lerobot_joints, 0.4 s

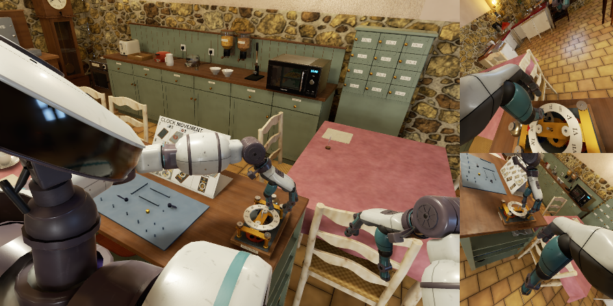R joints 10 55 26 124 75 -89 -10, 495 -456 251, 0 0 -100, 87 50 0, 119, tips 21 -14 152, 30 130 154, 6 130 155. L joints 86 15 -81 78 84 -55 -17, 721 -197 142, -2 -1 -100, -24 97 -1, 31, tips 22 -32 153, 34 -84 155, 9 -84 154. Torso joints 542. Base. Camera -108 -245 837, 83 25 -50, 30 -95 3
{"right_j1.pos": 10.1, "right_j2.pos": 54.6, "right_j3.pos": 25.6, "right_j4.pos": 123.9, "right_j5.pos": 75.0, "right_j6.pos": -89.3, "right_j7.pos": -10.0, "right_grip.pos": 100, "right_thumb_x.pos": 21.3, "right_thumb_y.pos": -13.6, "right_thumb_z.pos": 151.9, "right_index_x.pos": 29.9, "right_index_y.pos": 129.6, "right_index_z.pos": 153.6, "right_middle_x.pos": 5.7, "right_middle_y.pos": 130.3, "right_middle_z.pos": 154.5, "left_j1.pos": 86.4, "left_j2.pos": 14.5, "left_j3.pos": -81.2, "left_j4.pos": 78.0, "left_j5.pos": 84.5, "left_j6.pos": -55.1, "left_j7.pos": -16.8, "left_grip.pos": 26, "left_thumb_x.pos": 21.7, "left_thumb_y.pos": -32.2, "left_thumb_z.pos": 152.9, "left_index_x.pos": 34.0, "left_index_y.pos": -84.0, "left_index_z.pos": 154.7, "left_middle_x.pos": 9.1, "left_middle_y.pos": -84.1, "left_middle_z.pos": 154.0, "t1.pos": 542.2, "forward.pos": 0.0, "left.pos": 0.0, "turn_left.pos": 0.0}

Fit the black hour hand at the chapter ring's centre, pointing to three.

{"right_j1.pos": 10.2, "right_j2.pos": 54.6, "right_j3.pos": 25.8, "right_j4.pos": 124.0, "right_j5.pos": 75.1, "right_j6.pos": -89.4, "right_j7.pos": -10.0, "right_grip.pos": 100, "right_thumb_x.pos": 21.2, "right_thumb_y.pos": -13.5, "right_thumb_z.pos": 151.9, "right_index_x.pos": 30.0, "right_index_y.pos": 129.5, "right_index_z.pos": 153.6, "right_middle_x.pos": 5.7, "right_middle_y.pos": 130.2, "right_middle_z.pos": 154.5, "left_j1.pos": 87.1, "left_j2.pos": 14.6, "left_j3.pos": -80.9, "left_j4.pos": 78.4, "left_j5.pos": 84.8, "left_j6.pos": -55.9, "left_j7.pos": -16.4, "left_grip.pos": 26, "left_thumb_x.pos": 21.5, "left_thumb_y.pos": -31.7, "left_thumb_z.pos": 153.2, "left_index_x.pos": 34.1, "left_index_y.pos": -84.6, "left_index_z.pos": 154.1, "left_middle_x.pos": 9.0, "left_middle_y.pos": -84.2, "left_middle_z.pos": 154.0, "t1.pos": 541.4, "forward.pos": -0.1, "left.pos": 0.1, "turn_left.pos": 0.0}
